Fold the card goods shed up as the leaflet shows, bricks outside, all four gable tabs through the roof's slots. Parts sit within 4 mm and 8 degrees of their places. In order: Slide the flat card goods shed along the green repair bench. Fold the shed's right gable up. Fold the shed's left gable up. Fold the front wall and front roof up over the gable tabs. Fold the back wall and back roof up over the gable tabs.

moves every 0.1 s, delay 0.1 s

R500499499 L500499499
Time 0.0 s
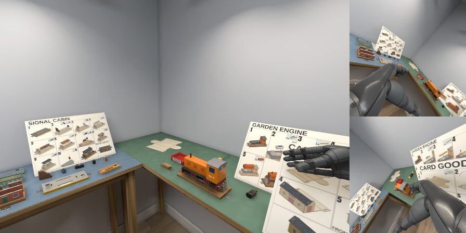C511 R574545345410530533539517590096t515488623i521606624m504606625r487607622l472604602e612597270 L403556311586519548547508412096t515512623i521394624m504394625r487393622l472396602e388623240 E501501

E501510
E504535
E507566
E510589
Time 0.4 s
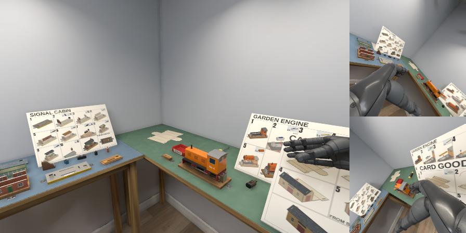C516 R575543344411530534540517590096t515488623i521606624m504606625r487607622l472604602e613595269 L403554312586519547546508412096t515512623i521394624m504394625r487393622l472396602e389621241 E501506

E510594
E508578
E505549
hold
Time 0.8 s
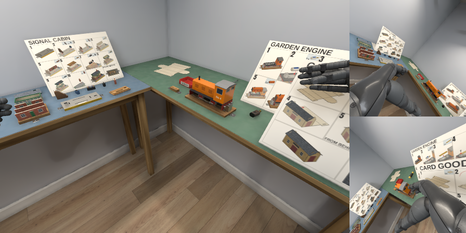C537 R580535343412530537543517589096t515488623i521606624m504606625r487607622l472604602e614587267 L407546318588519544543508410096t515512623i521394624m504394625r487393622l472396602e389612247 E504527

hold
hold
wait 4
Ri499500500m500490500r500497501
Ri497500500m500466493r500476499l501488505
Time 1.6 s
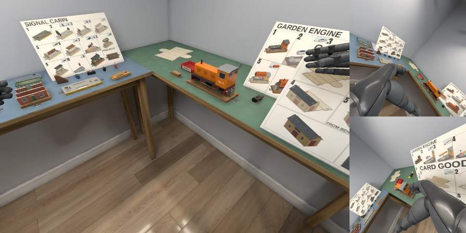C540 R580534343412530537544517588096t515488623i521606624m504606625r487607622l472604602e615586267 L407545319588519543543508410096t515512623i521394624m504394625r487393622l472396602e389611248 E504530

Ri495500500m501445471r501442481l505457504
Ri495500500m502451457r502440455l507438480
Rm501474462r503463450l505451456
Rl503479458
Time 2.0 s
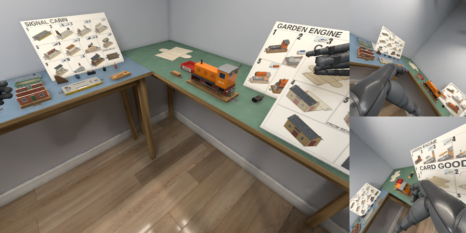C540 R580534343412530537544517588075t515488623i517605624m505551598r488550602l476560605e615586267 L407545319588519543543508410096t515512623i521394624m504394625r487393622l472396602e389611248 E504530

Rm501498493
Rm501500495l500501492
Rr500500498l500501497
Rm500500497r500500498l500500498
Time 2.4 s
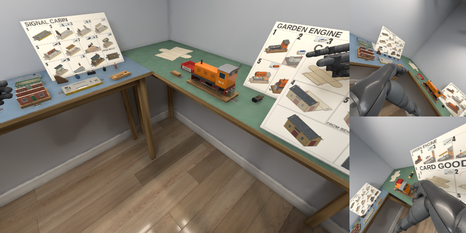C540 R580534343412530537544517588072t515488623i515605624m506543577r490540570l479539562e615586267 L407545319588519543543508410096t515512623i521394624m504394625r487393622l472396602e389611248 E504530

Rr500501497l500500499 Lm500503500
Rr500500498 Li498500500m500520498r500513502l500503502
Li496500500m500547483r501546492l502524507
Rr500500499 Li495500500m502555459r502561468l506556494
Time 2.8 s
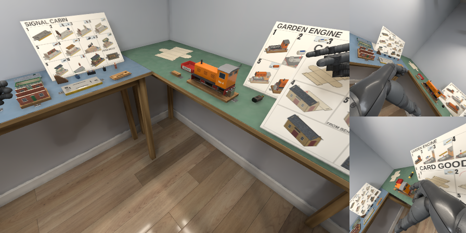C540 R580534343412530537544517588072t515488623i515605624m506543574r490540567l478539560e615586267 L407545319588519543543508410096t515512623i521394624m504396625r487393622l472396602e389611248 E504530

Lm502539454r502549450l507561465
Li498500500m502515468r502521458l504537454
Ll501509465
Lm500500496l500500488
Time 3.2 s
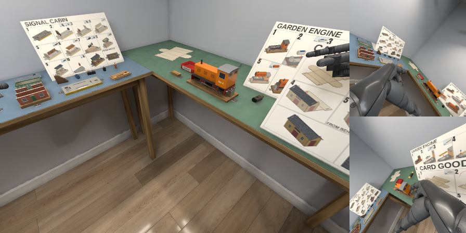C540 R580534343412530537544517588072t515488623i515605624m506543574r490540566l478539560e615586267 L407545319588519543543508410071t515512623i516396624m506456578r490460576l479463575e389611248 E504530

Lr500500495l501499495
Lr500500498
Lr500500498
Rt500502501i500492502 L501499499r500500498
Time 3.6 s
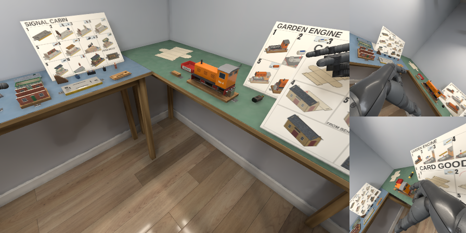C540 R580534343412530537544517588072t515488623i515605624m506543574r490540566l478539560e615586267 L407545319588519543543508410072t515512623i515395624m506456574r490461568l479461560e389611248 E504530

R498498499500502497500t500507502i500487502 L505498504499500502500
R495497500500505493500t500512501i500484497 L510496511498499503500r500499499
R491496501500508488500t500513501i500488494 L515495517497498505500
R487496502501510485500i500490487 L519495519497497507500
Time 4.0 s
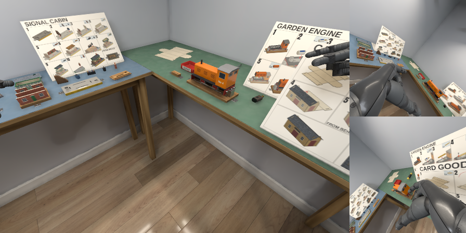C540 R579534344416536541549514586055t515496625i515589624m506543574r490540566l478539560e615585267 L410544322587522544543508410072t515512623i515394624m506456574r490460566l479461560e388610249 E504530

R485496503504512483500i500496493 L523495521499495508500
R483497503506512481500t500502497i500497492 L526494523500493509500
R482499503509511479500t500505492i500498495e497492508 L529495524502492509500
R481501504511509477500t500510485e495496507 L531496524504492509500
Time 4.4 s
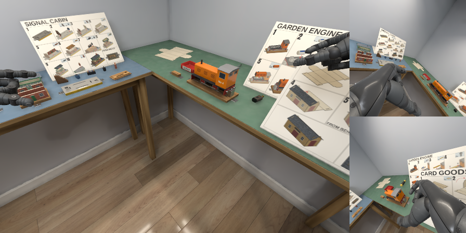C540 R573533346435551556563495577043t515505624i515581612m506543574r490540566l478539560e616579269 L419543332581533549548511413072t515512623i515394624m506456574r490460567l479461560e383603252 E504530

R481503505513506477500t501514492i501494499m500500499l501500499e496501504 L532498524507492509500
R482503505515503477500t499498500i500499500m500501500l501500500e498505500 L533498523510493510500
R483506504516499477500t500499498i500501500m500500501 L534500522512494510500
R484507504517494478500t500503498i501497499m500500499l500500499 L534501521514496509500
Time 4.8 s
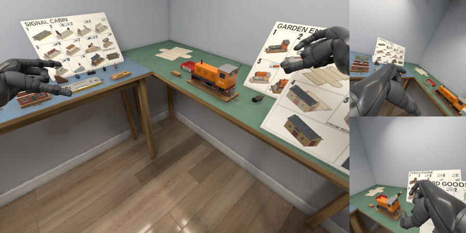C540 R567535349458557571561461568033t515513616i516578610m506544574r490540566l479539560e615579271 L432543342570538560554527420072t515512623i515394624m506456574r490460567l479461560e383598259 E504530

R485508503517490479500t501516495i502488497m500500497r500500497l500500497 L534502520516498509500
R486509503517486480500t500500497i500501500m500499500r499500500l499500500 L533504518518499510500
R486510503517484482500t500496496i499506500m500500501r500500501l500500501 L531505516519502510500
R486512504517482484500i498509501m500500502 L531506516519504510500
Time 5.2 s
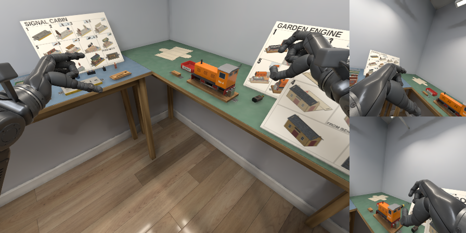C540 R560539351463551578535430563024t516520611i516574609m506543573r490540565l478539559e618583264 L445544351564532570551551431072t515512623i515394624m506456574r490460567l479461560e392604265 E504530

R485513503516481487500 L529507516519507511500
R485514503516481489500i500501501e503513483 L528507515518509511500
R484514502514481491500t500499500e500511489 L526508513517511511500
R483514502513481491500e505497493 L525508512516513512500
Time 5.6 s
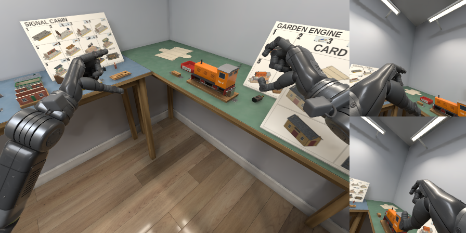C540 R554544353451542577505414550032t516515609i515580610m506544574r490540566l479539560e621587256 L457547358567524570534575442072t515512623i515394624m506456574r490460567l479461560e397609266 E504530

R483512501510482491500 L524507511513513513500
R484512500507484491500 L523507511510513514500
R486511499504486492500 L521507510508513514500
R487510498501489492500 L518508508505511513500
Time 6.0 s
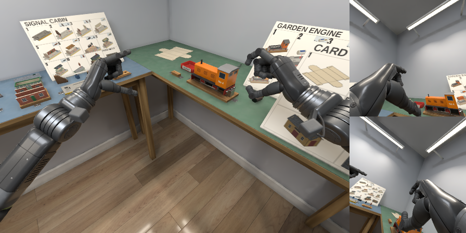C540 R546550353439539569483409537033t516514609i516580610m506544574r490540566l479539560e626580254 L468551363574527562508588453072t515512623i515394624m506456574r490460567l479461560e390599269 E504530

R486509497498491490500 L518508507502509513500
R485510495495493488500 L520508507500508515500
R485510494492496487500 L521508507498506517500
R484511492490499486500 L521508507495503519500
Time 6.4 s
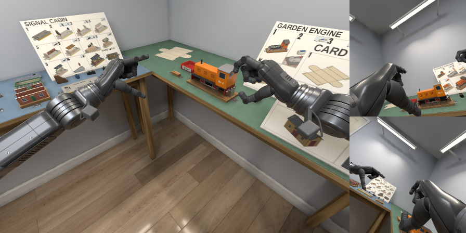C540 R541555352438550560466414537033t516514609i516580610m506544574r490540566l479539560e629559256 L476556366575540553484588456072t515512623i515394624m506456574r490460567l479461560e384580275 E504530

R484510490489502486500 L521508507492499519500
R485509489487505485500 L520507508490496520500
R486509489486508485500 L521508509488494520500
R487509488486509485500 L521508511487492521500
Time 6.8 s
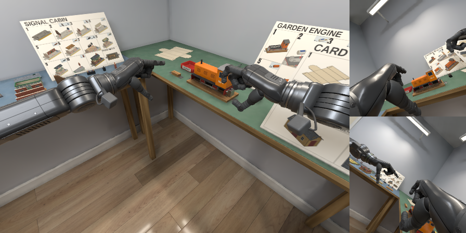C540 R536560349449568553454427550033t516514609i516580610m506544574r490540566l479539560e627542257 L484560369563561548465578448072t515512623i515394624m506456574r490460567l479461560e385558283 E504530

R488510487486510485500 L521510513487490520500
R489510487487510485500 L520509514488489519500
R490512487488509486500 L518510514489489517500
R491513488489509488500 L517511514490489515500e541478520
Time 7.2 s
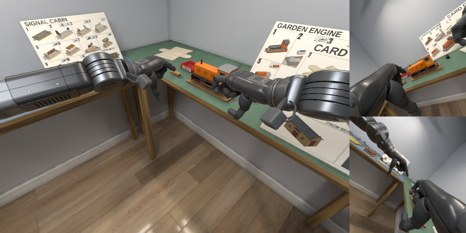C540 R531565343475587542449451571033t516514609i516580610m506544574r490540566l479539560e622529261 L492566375534585541454553428072t515512623i515394624m506456574r490460567l479461560e397542292 E504530

R493510491493506492500 L513508510493491510500
R497504495497503496500 L506503505497495505500
hold
hold
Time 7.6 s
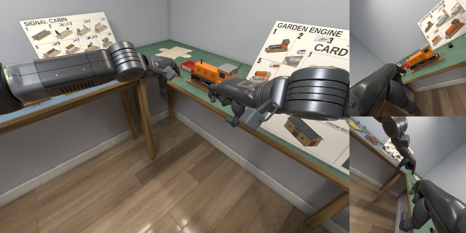C540 R530569340486592536450463578033t516514609i516580610m506544574r490540566l479539560e617524264 L495569379519591536456540420072t515512623i515394624m506456574r490460567l479461560e409535298 E504530

L500498498
hold
hold
R499498499 L500498498
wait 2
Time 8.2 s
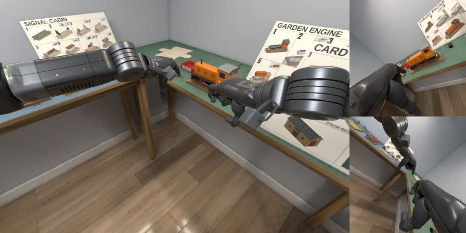C540 R530569340486592535450463578033t516514609i516580610m506544574r490540566l479539560e617524264 L495569378519591536456541420072t515512623i515394624m506456574r490460566l479461560e409535298 E504530

hold
hold
B504502500
B511506500
B518510500
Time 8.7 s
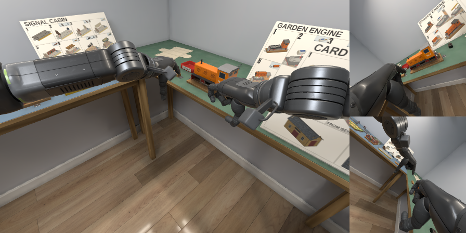C540 R530569340486592536450462578033t516514609i516580610m506544574r490540566l479539560e616524265 L495568379519591536456541420072t515512623i515394624m506456574r490460567l479461560e409535298 E504530

B525514499
B531517499
B538521499
B542523499
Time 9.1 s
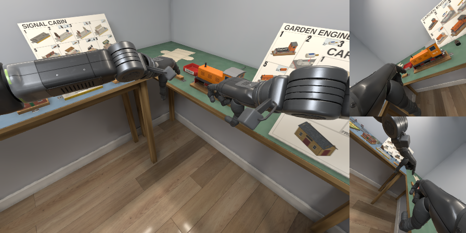C540 R530569341486592536450462578033t516514609i516580610m506544574r490540566l479539560e616524265 L495569379519591536456541420072t515512623i515394624m506456574r490460566l479461560e409535299 E504530

B547526499
B551528499
B555530499
B558532499
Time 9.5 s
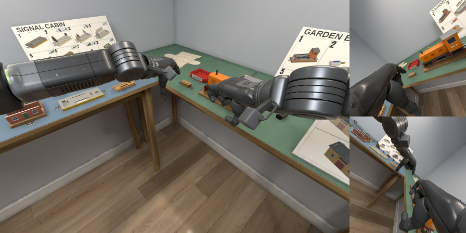C540 R530569340486592536450462578033t516514609i516580610m506544574r490540566l479539560e616524265 L495569379519591536456541420072t515512623i515394624m506456574r490460566l479461560e409535298 E504530

B560533499
B561534499
B561534499
R499498498 B561533499
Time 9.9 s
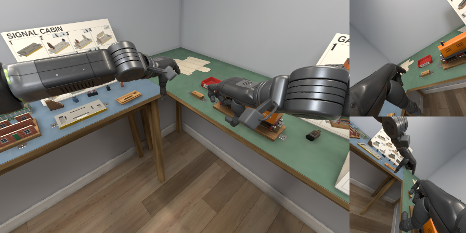C540 R530569340486592536450463578033t516514609i516580610m506544574r490540566l479539560e617524264 L495569379519591536456541420072t515512623i515394624m506456574r490460567l479461560e409535298 E504530

B560532499
L500499499 B557531499
B554530498
B549528499
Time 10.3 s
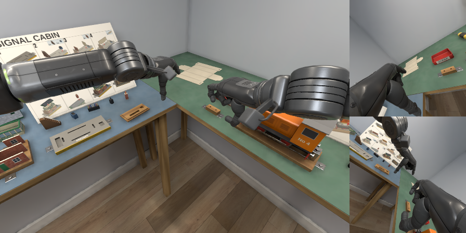C540 R530569340486592536450463578033t516514609i516580610m506544574r490540566l479539560e617523264 L495569378520591536456541420072t515512623i515394624m506456574r490460567l479461560e409535297 E504530

B545525499
B540522499
B535519499
B529516500
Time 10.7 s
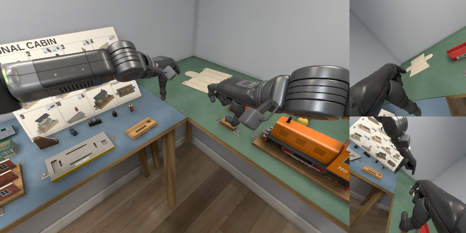C540 R530569339486592536450463578033t516514609i516580610m506544574r490540566l479539560e617523264 L495569378520591536456541420072t515512623i515394624m506456574r490460566l479461560e409535297 E504530

B523512500
B516509500
B508505499
B504500499
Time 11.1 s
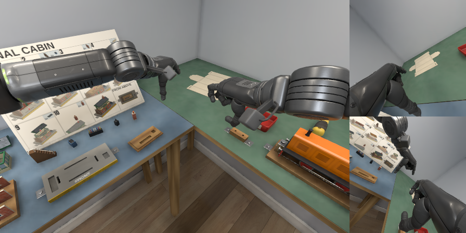C540 R530569339486593535450463578033t516514609i516580610m506544574r490540566l479539560e617523263 L495569378520591536456541420072t515512623i515394624m506456574r490460567l479461560e409535297 E504530

B510496499
B521492497
B532487495
B541483494
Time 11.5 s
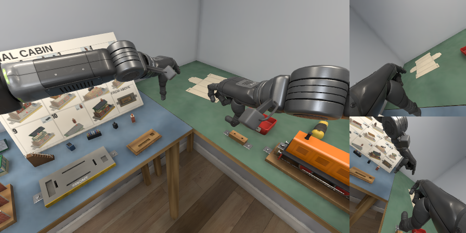C539 R530568341486592536450462578033t516514609i516580610m506544574r490540566l479539560e617524267 L495568379520591537456542420072t515512623i515394624m506456574r490460566l479461560e410535300 E504530

B548481494
B552480493
B554478492
B552479492
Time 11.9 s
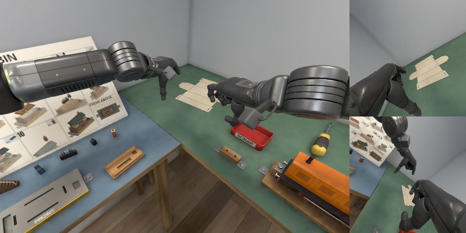C540 R530569340486592535450463578033t516514609i516580610m506544574r490540566l479539560e616524265 L495569379520591536456541420072t515512623i515394624m506456574r490460566l479461560e409535298 E504530

B547481493
B542483494
B533487496
B522491497
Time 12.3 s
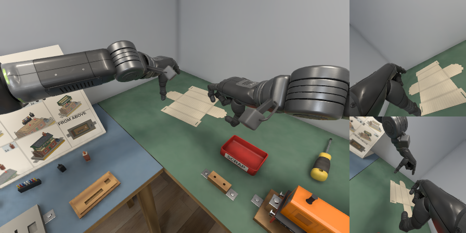C540 R530569340486592535450463578033t516514609i516580610m506544574r490540566l479539560e616523263 L495569378519591536456541420072t515512623i515394624m506456574r490460567l479461560e408535297 E504530

B511495498
hold
hold
hold
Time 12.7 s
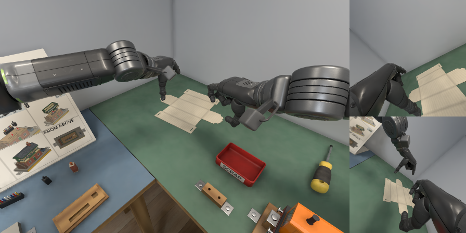C540 R529569339486592536450462578033t516514609i516580610m506544574r490540566l479539560e616523263 L495568377519591536456541420072t515512623i515394624m506456574r490460567l479461560e408535297 E504530

hold
hold
hold
hold
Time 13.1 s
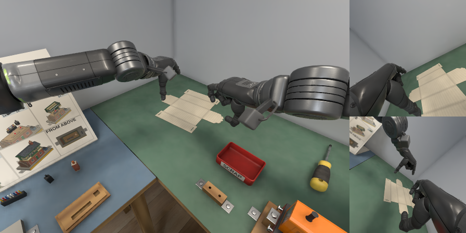C540 R530569340486592535450463578033t516514609i516580610m506544574r490540566l479539560e617523264 L495569378519591536456541420072t515512623i515394624m506456574r490460567l479461560e409535298 E504530

hold
hold
hold
R499501500 L505511503495502503500
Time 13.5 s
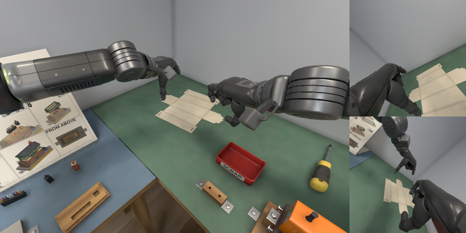C540 R530569340486592536450462578033t516514609i516580610m506544574r490540566l479539560e617523264 L495569378520591536456541420072t515512623i515394624m506456574r490460566l479461560e409535298 E504530

R498502500499500499500 L510524505490503506500
R498504500499499498500 L513531507488504508500
R499504501498499498500 L512531508487504508500
R498504500 L512530508487505508500
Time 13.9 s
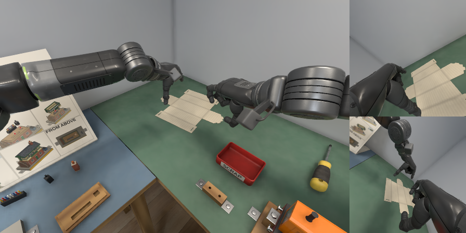C540 R529570340487593535449464578033t516514609i516580610m506544574r490540566l479539560e616523265 L498577380514596525451529418072t515512623i515394624m506456574r490460567l479461560e416536301 E504530

R498504500499500498500 L512530507488504508500
R497505500499499498500 L512529506489504508500
R497505501498499498500 L510526506490504507500
R497506501498499498500 L507521504493503504500
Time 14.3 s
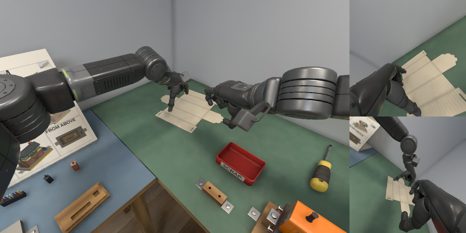C540 R529572341489594533447467578033t516514609i516580610m506544574r490540566l479539560e614523267 L503590383504600507444508418072t515512623i515394624m506456574r490460566l479461560e429542306 E504530

R497506501498500498500 L503515501497501502500
R497506501498500498500 L499510499e505503501
R497505501498499497500 L499508498
R497506501498499497500 L499504499
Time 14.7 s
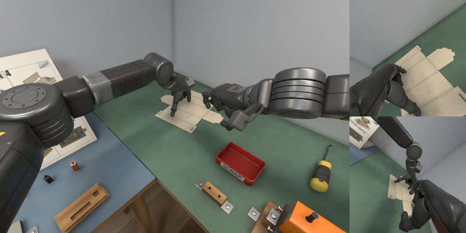C540 R528575341491595530446471579033t516514609i516580610m506544574r490540566l479539560e612523269 L505598384500600500441500419072t515512623i515394624m506456574r490460567l479461560e436546307 E504530

R497506501498499498500 L499502498
R497507502498499498500 L496501494500498500500
R497507502498499498500 L492501488500497500500
R496507501498500497500 L489501483500496500500
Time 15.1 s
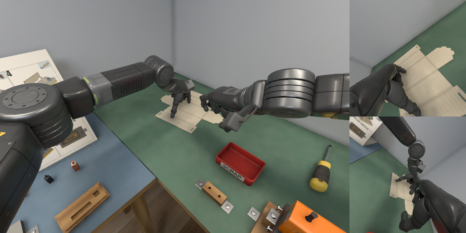C540 R527578342494596527444475579033t516514609i516580610m506544574r490540566l479539560e610522271 L505599383500600500442500418072t515512623i515394623m506456574r490460566l479461560e435546307 E504530

R496506501498500497500 L487501481500496500500
R496506501498499498500 L486501479500495500500
R497507501498499498500 L486501478500494500500e478491494
R497507501498499498500 L486501476500494500500e478490493
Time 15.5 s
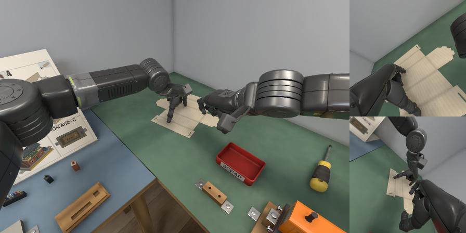C540 R526581343497597524443479579033t516514609i516580610m506544574r490540566l479539560e608522273 L500599376500600500447500415072t515512623i515394624m506456574r490460566l479461560e427543306 E504530

R497506501498499497500 L485501476500494500500e480490493
R497505501498500497500 L484501475500494500500t501501500e479492492
R497506501498500498500 L484501475500494500500i500501501e480494492
R498506501498499498500 L485501475499494500500e482494492
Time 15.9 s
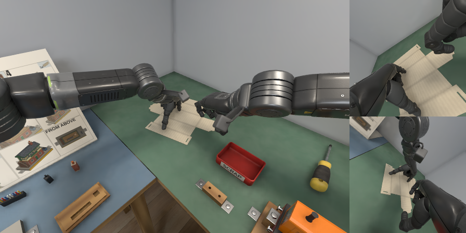C540 R525584344501598521441484579033t516514609i516580610m506544574r490540566l479539560e605522276 L495598367500600501454500411072t515512623i515394624m506456574r490460566l479461560e418538302 E504530

R498506501498499498500 L485501475499494500500
R498505501 L486501476500495500500t501500500
R497505501499499498500 L486501477500495500500
R498504501499499498500 L487501478500495500500
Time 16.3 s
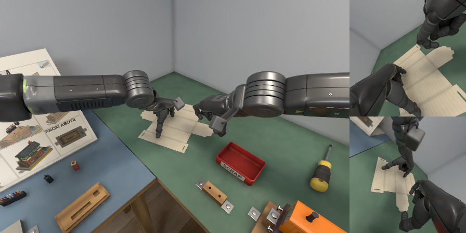C540 R525587344503598518440487579033t516514609i516580610m506544574r490540566l479539560e603522277 L490598358500600500461501408072t516513623i515395624m506456574r490460566l479461560e411536299 E504530

R498504501498500498500 L488501479500495500500
R498504500 L489501482499495500500
R498503500499499499500 L491501484499496500500
L494501490i499499500
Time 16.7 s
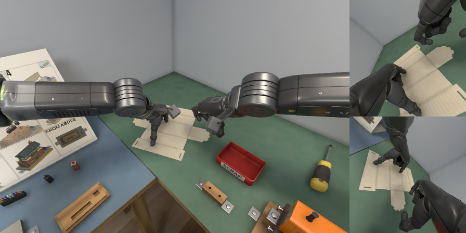C540 R524589345505599516439491579033t516514609i516580610m506544574r490540566l479539560e601522279 L485598350501600500467500405072t516512623i515395624m506456574r490460566l479461560e405535296 E504530

L497501495
hold
hold
Lt499501500
hold
